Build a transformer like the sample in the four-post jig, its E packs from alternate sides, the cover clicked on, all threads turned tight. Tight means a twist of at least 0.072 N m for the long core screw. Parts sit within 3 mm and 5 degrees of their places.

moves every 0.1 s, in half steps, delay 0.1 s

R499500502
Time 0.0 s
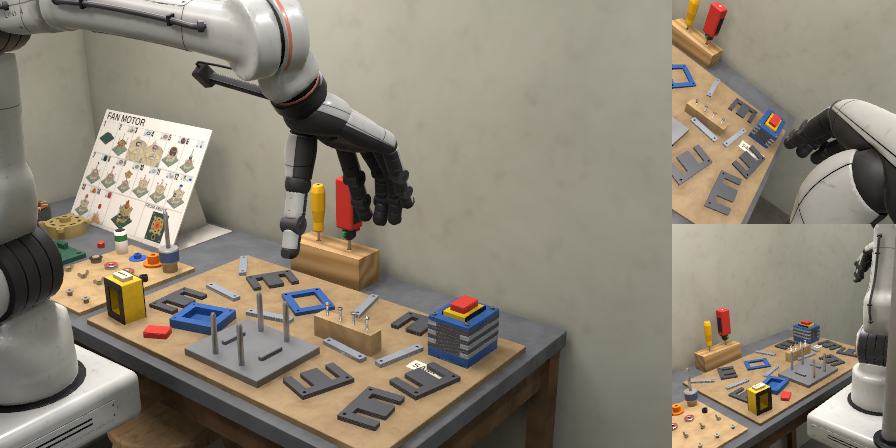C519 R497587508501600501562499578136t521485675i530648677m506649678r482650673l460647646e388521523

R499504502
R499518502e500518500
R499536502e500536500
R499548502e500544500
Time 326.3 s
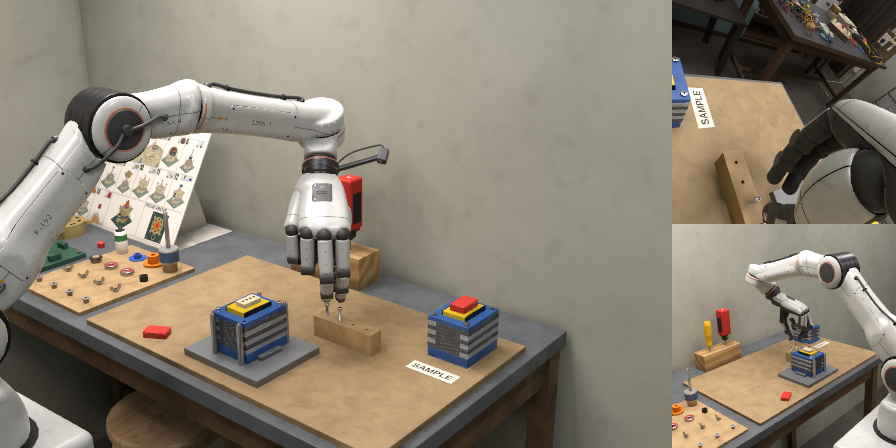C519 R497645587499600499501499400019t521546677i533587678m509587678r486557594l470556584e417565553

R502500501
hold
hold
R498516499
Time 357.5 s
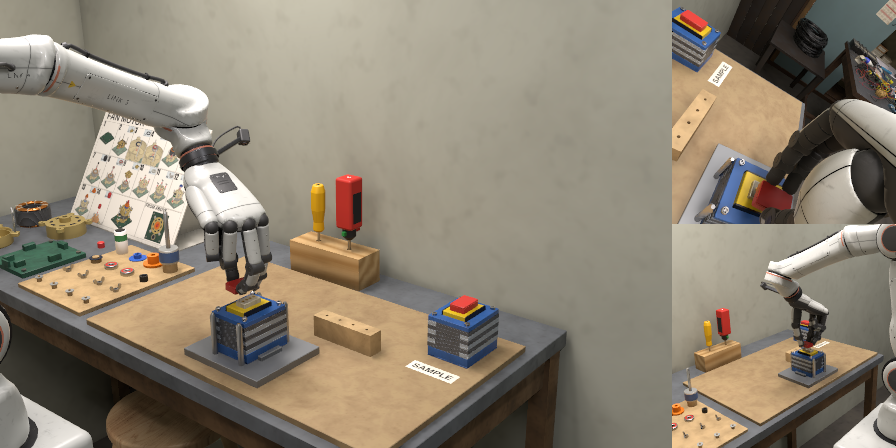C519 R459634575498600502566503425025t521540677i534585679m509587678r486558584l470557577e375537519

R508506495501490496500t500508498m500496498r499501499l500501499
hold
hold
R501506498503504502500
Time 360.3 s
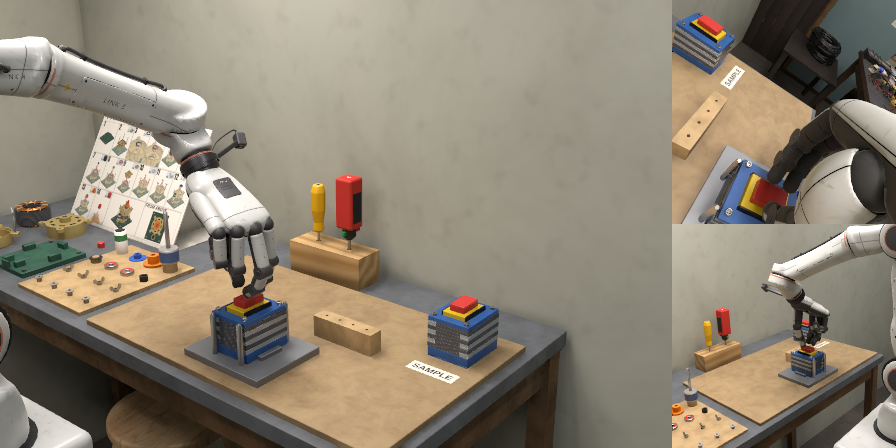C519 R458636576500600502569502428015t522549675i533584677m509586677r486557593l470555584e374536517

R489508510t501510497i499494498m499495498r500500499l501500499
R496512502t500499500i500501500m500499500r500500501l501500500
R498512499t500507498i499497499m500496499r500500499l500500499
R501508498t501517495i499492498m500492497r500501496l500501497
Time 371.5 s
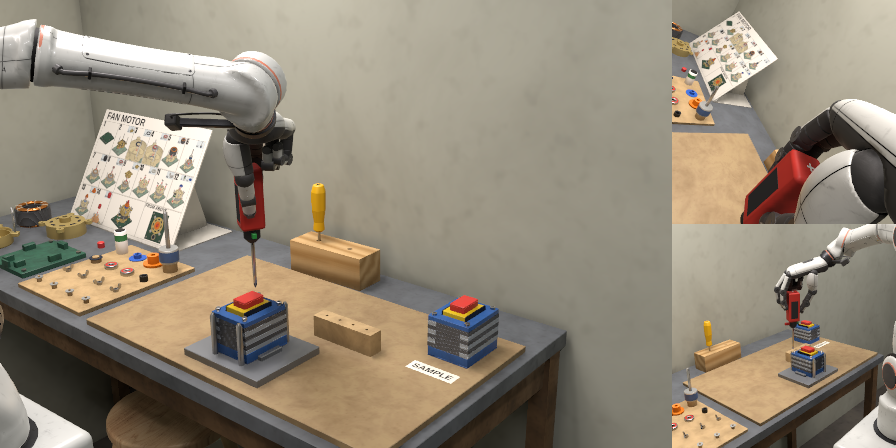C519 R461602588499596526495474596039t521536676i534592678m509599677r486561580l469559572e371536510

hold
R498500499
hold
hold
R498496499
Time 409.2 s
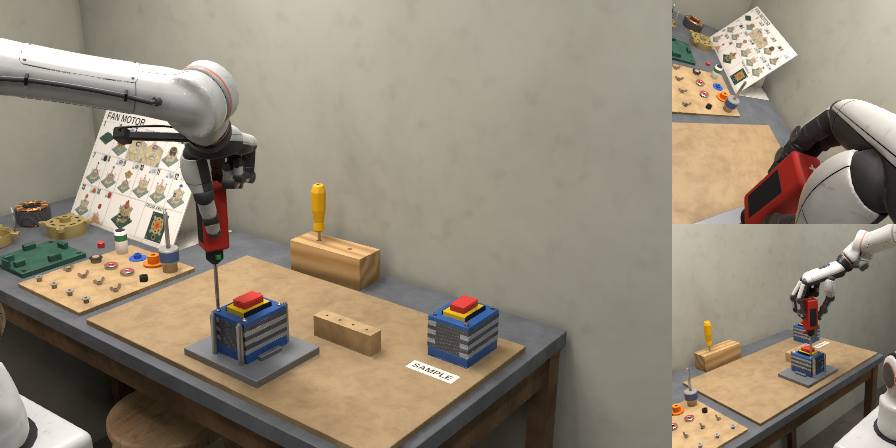C519 R447605572499598521491479597038t518536676i534591677m509599677r486561580l469559572e358536507

R500502500501486503500
Rt515549480m500479492
hold
hold
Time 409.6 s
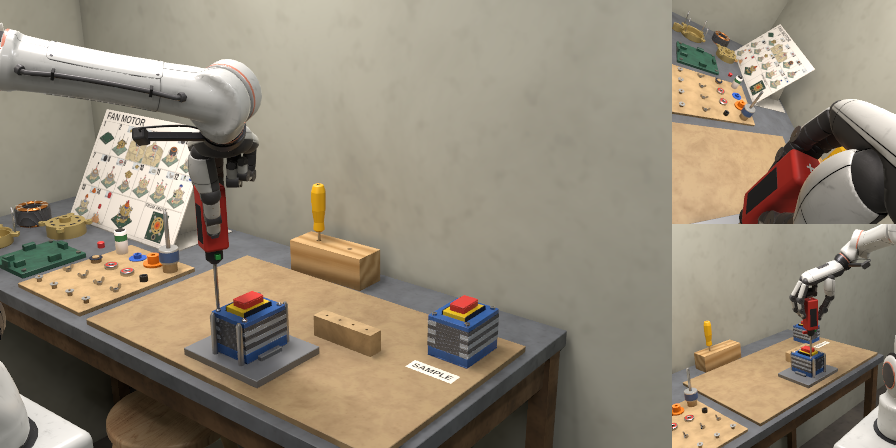C519 R448605573497598521481479596038t522536676i534592678m508598677r486561580l469559572e362536507

R498502499502488501500
R498502499502472501500
R502502501501466503500
R502500501501468503500t508549480i495473490m500482493
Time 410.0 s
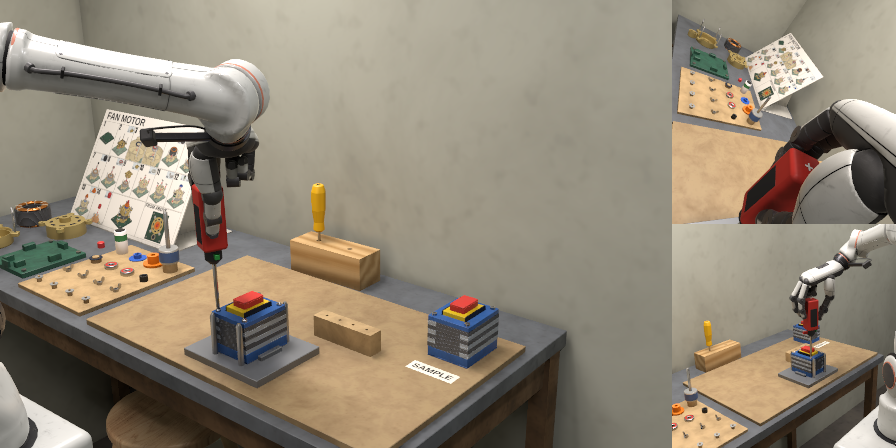C519 R447605572495598521468479592037t528536676i534593678m508596677r486561580l469559572e369536509

R500496500499480502500t504548481m500484494
R498492499
Rt500548481
hold
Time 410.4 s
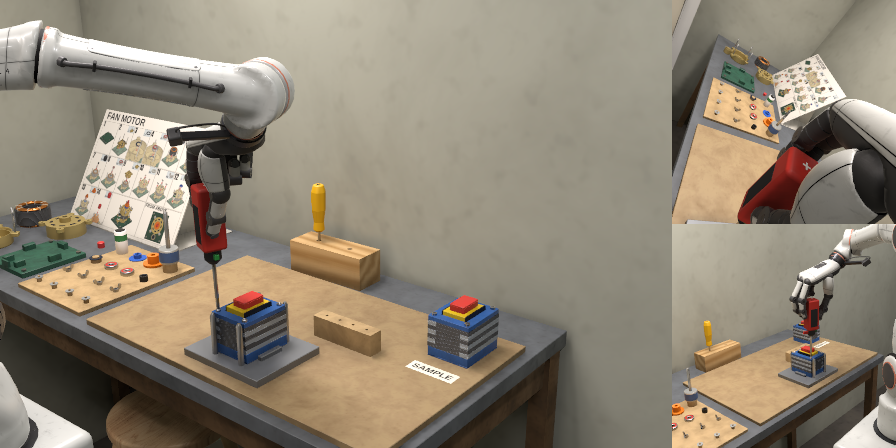C519 R447605573492598519457479588037t531536676i531593678m508594676r486561580l469559572e373536510

Rt498548481i498473490
R500498500501500503500
Rt497548481
hold
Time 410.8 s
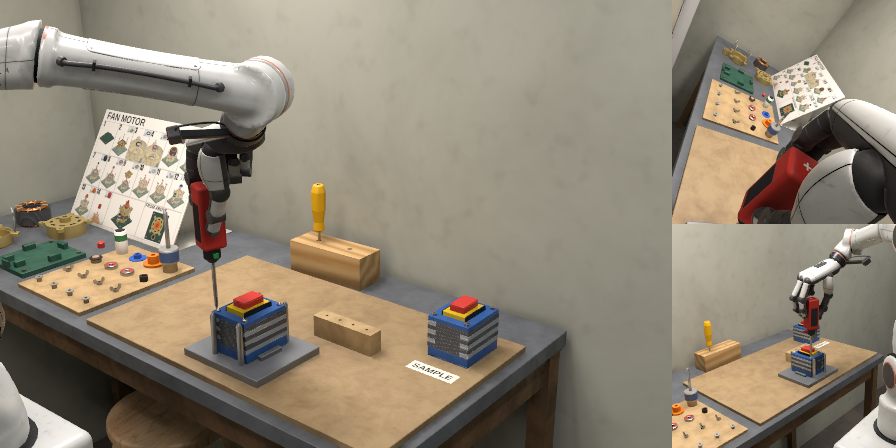C519 R447604573491598520457478588037t530536676i532593678m508595677r486561580l469559572e373536510

R498494499
R498490499t498548481i497473491
R500484500
R505482508500504500500
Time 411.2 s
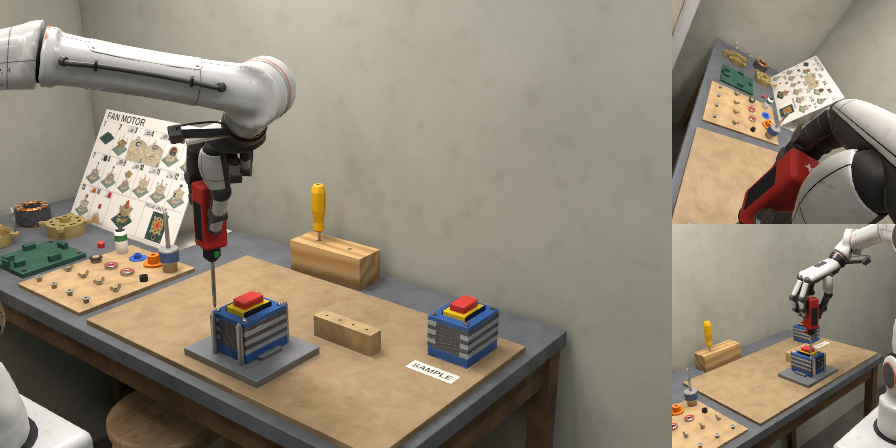C519 R447604573491598520457478588037t526536676i532593678m508597677r486561580l469559572e373536510

R513484520500510500500
R532486550498520499500
R551486579499532497500t502547482m501480493
R563488601499540497500
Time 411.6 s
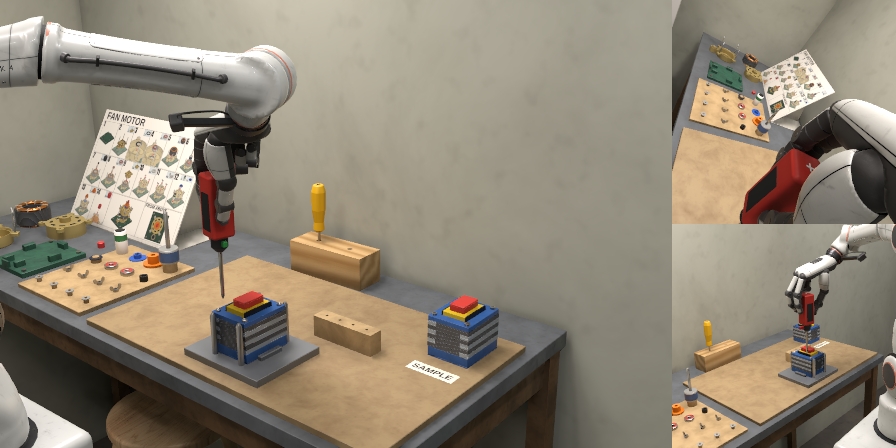C519 R451601578492598519464479591038t523537676i533593678m508598677r486561580l469559572e375536511

R570492612502546497500
R573496615503548495500
R575496616503550495500
R573496615503550495500
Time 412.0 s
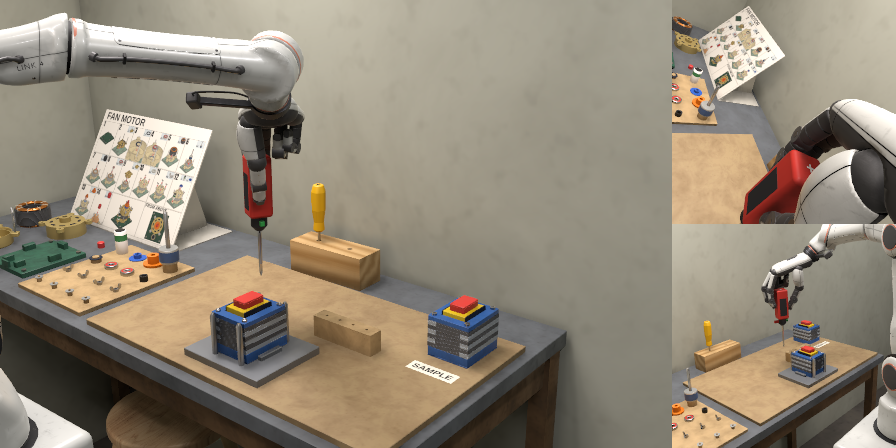C519 R466600601497598519494481598038t521536676i533592678m509598678r486561580l469559572e382537515

R572496614504548493500
R572494616503548492500
R572494616503548492500
R569498614504546493500
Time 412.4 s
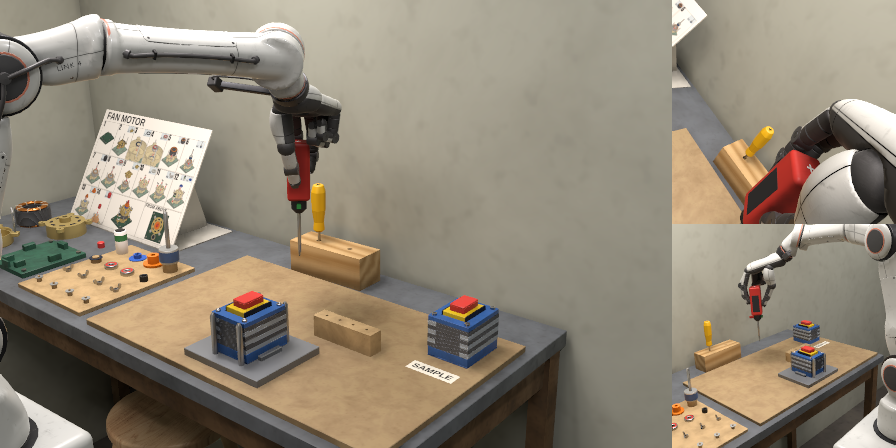C519 R484600629505599516533483593038t520536676i533592678m509598678r486561580l469559572e393542528

R567504606504544493500
R563522601503542492500
R559540596503538492500
R543544573504528493500
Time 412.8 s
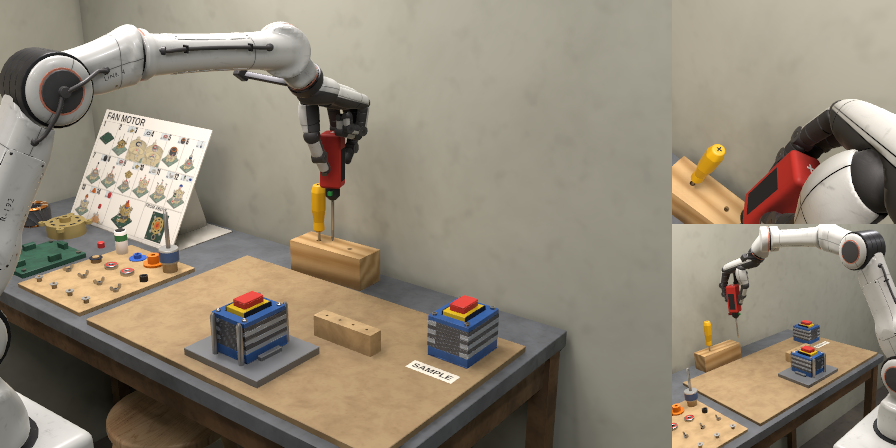C519 R497603649510599514558483580038t520536676i533592678m509598678r486561580l469559572e401548540

R526528541503516495500
R510508514503508495500
R503498502
hold
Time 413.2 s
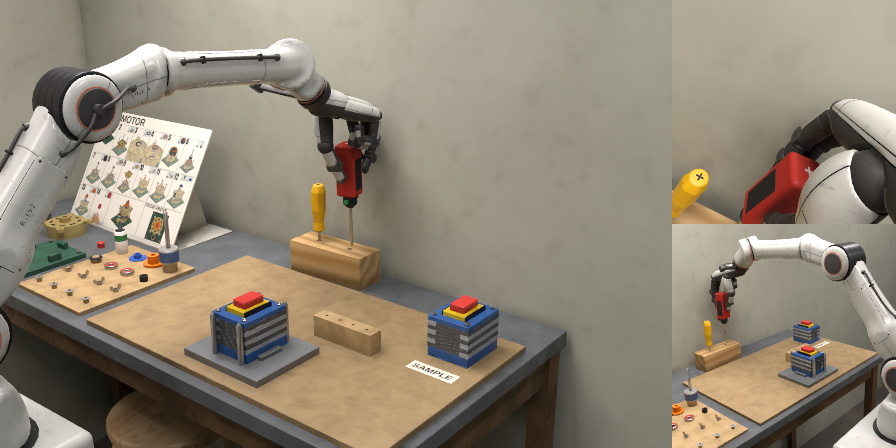C519 R504610660513598513568482571036t517537676i533592678m509598677r486561580l469559572e406555549

hold
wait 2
Rt509546482i497475491
R501496496
hold
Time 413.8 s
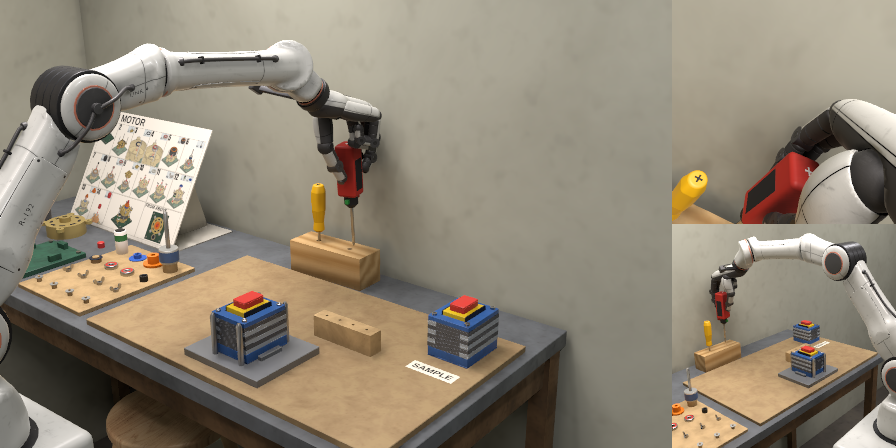C519 R504610660514598514568480570036t517537676i533592678m509598677r486561580l469559572e406555549

hold
hold
R496498502497520505500
R496502507495538508500t510546482
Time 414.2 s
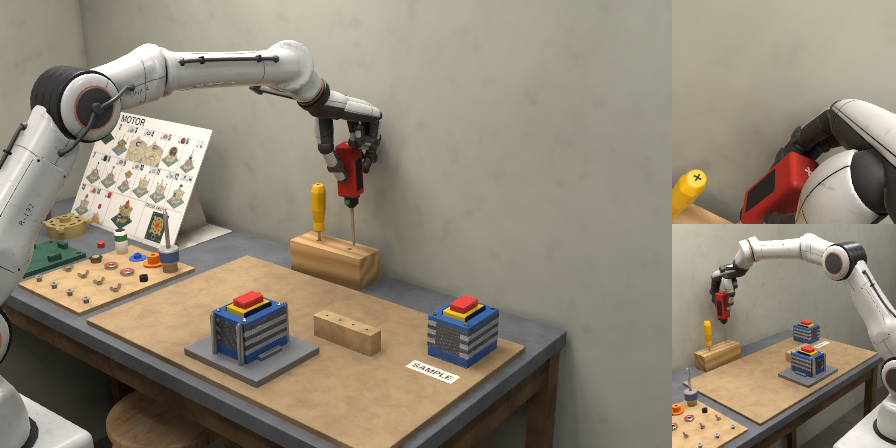C519 R504610660514598513570481569036t518537676i533592678m509598677r486561580l469559572e406556550

R496510507497530505500
R497514501
R498508499
R498500499
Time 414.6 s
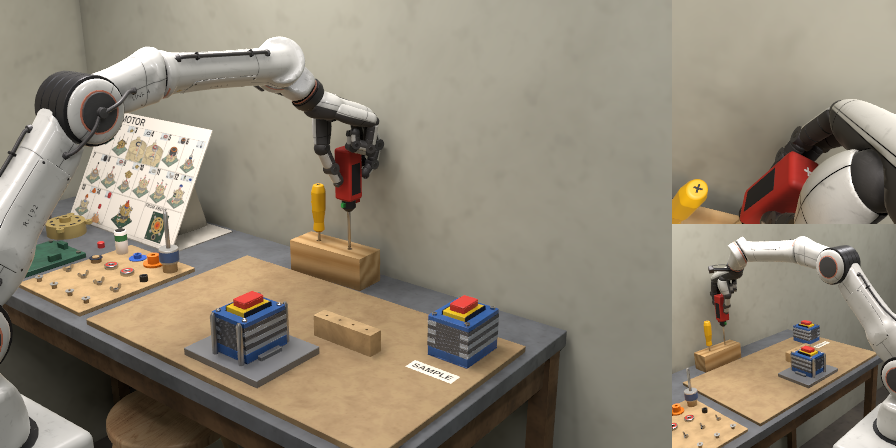C519 R504613661512599509581485556036t520537676i533592678m509597677r486561580l469559572e405557553

hold
hold
R499504497
R498514499
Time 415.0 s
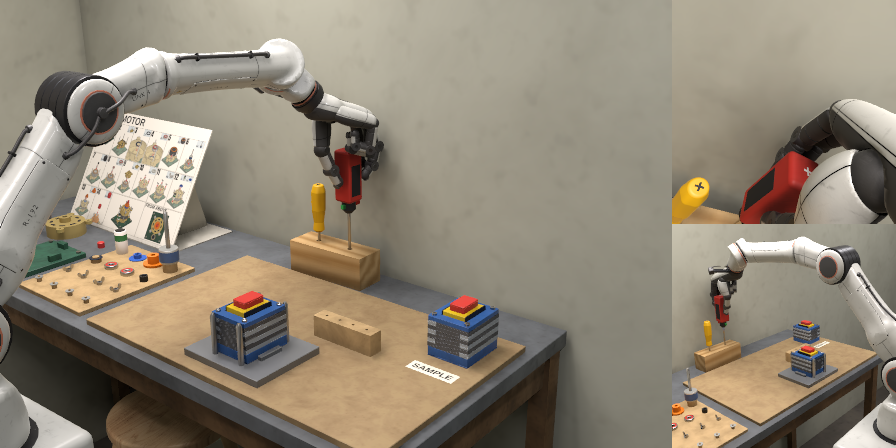C519 R504614661512599509581485557036t520537676i533592678m509597677r486561580l469559572e405558553

R498528499500500500500
R497542498
R499562497
R501566498t506546482i497477492m499480492
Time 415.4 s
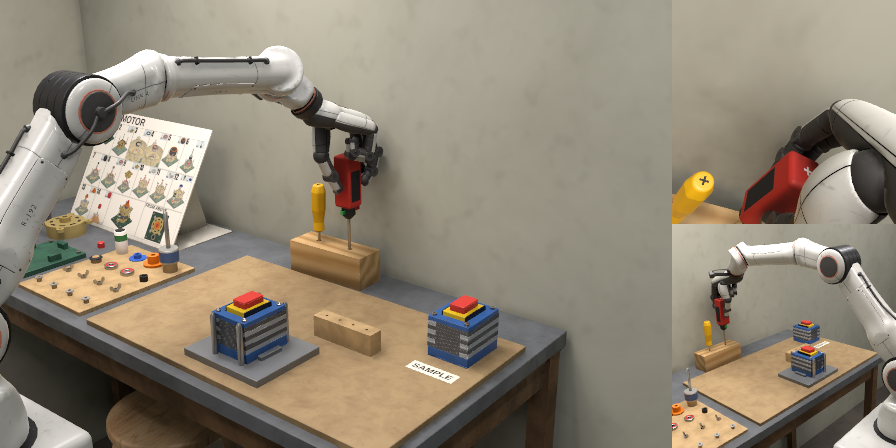C519 R503620661512599508581486557036t520537676i533592678m509597677r486561580l469559572e405557553

R499528497
R497510498
R498506499
hold
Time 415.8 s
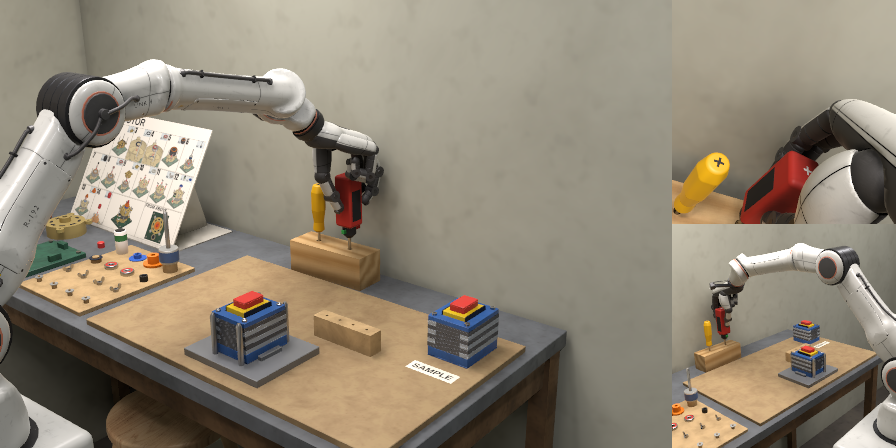C519 R504627661512599509581485557036t520537676i534592678m509597677r486561580l469559572e406558554

hold
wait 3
R497494498
hold
hold
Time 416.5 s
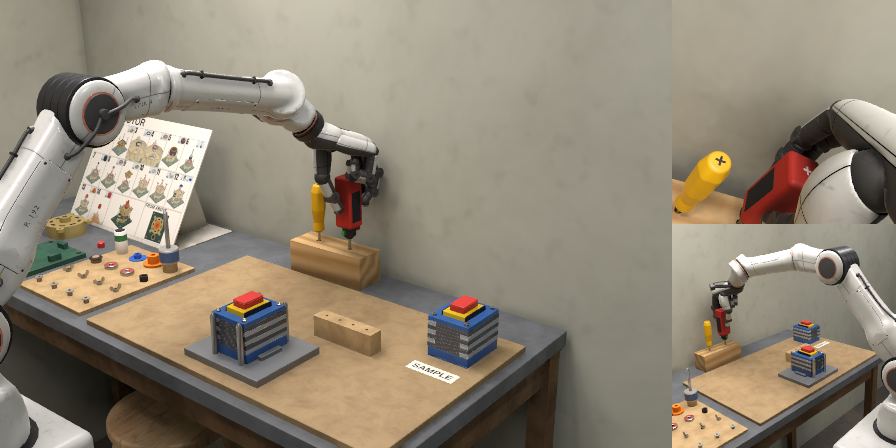C519 R503627661512599509581485557036t520537676i534592678m509597677r486561580l469559572e406558554

hold
R499498497t505536488i497482494m499485494
Rt501513497i499494498m500495498
Rt500499500i500501500m500501500
Rt500499500i500501500
Rt500499500i500501500m500501500
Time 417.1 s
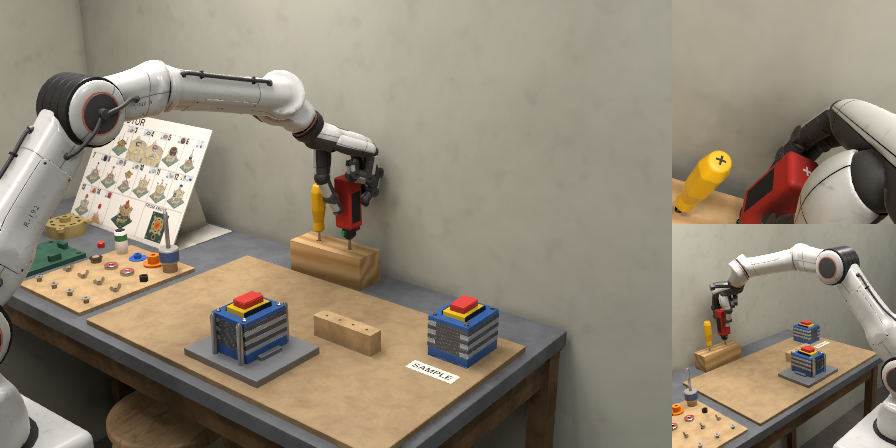C519 R503628661512599509581485557041t519534676i534594678m509599677r486561580l469559572e406558554

Rt500499500i500502500m500502500
Rt501495500i500507500m500506500r500499502l500499502
Rt502491500i500510500m500512500r500500505
Rt502494500m500513500r500499506l500499506
